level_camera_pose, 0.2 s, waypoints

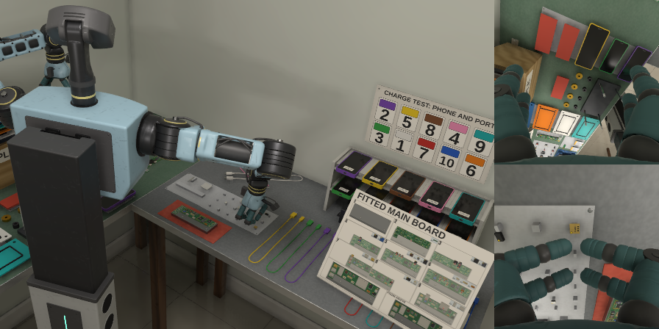R 92 1104 1380, -8 100 5, -56 0 -83, 7, tips 19 -12 109, 19 11 109, -19 12 109, -19 -12 109. L -595 804 1637, 0 100 0, 97 0 -25, 112, tips 19 66 131, 19 -66 131, -19 -66 131, -19 66 131. Base. Camera 1982, 4 53 84, 100 -7 0
R523776595492600505444500417007t500500500i500500500m500500500r500500500 L351701659500600500597500475112t500500500i500500500m500500500r500500500 B500500500

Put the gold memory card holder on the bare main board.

R524776595493600505441500420007
